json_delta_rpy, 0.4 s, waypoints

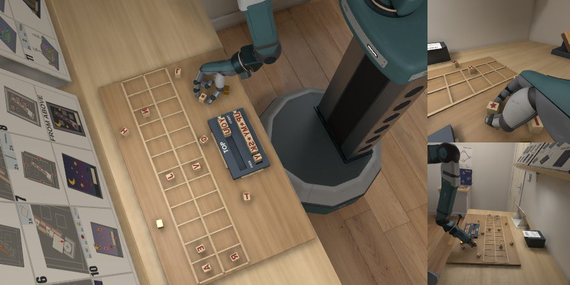R 511 -74 33, 52 38 -77, 58 -81 0, 14, tips 15 25 125, 15 65 126, 7 44 71. Base. Camera 753 526 1206, -17 -35 -92, -92 38 2

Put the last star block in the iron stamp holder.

{"arm": {"position": {"x": 0.4, "y": 0.0, "z": 4.3}, "rotation": {"roll": -0.2, "pitch": 0.1, "yaw": 0.2}, "grip": 0.19, "thumb": {"thumb_x": 0.1, "thumb_y": -3.5, "thumb_z": 0.0}, "index": {"index_x": -0.4, "index_y": 5.4, "index_z": -0.1}, "middle": {"middle_x": 0.0, "middle_y": 0.0, "middle_z": 3.1}}, "base": {"forward": -0.9, "left": 0.0, "turn_left": 0.0}}
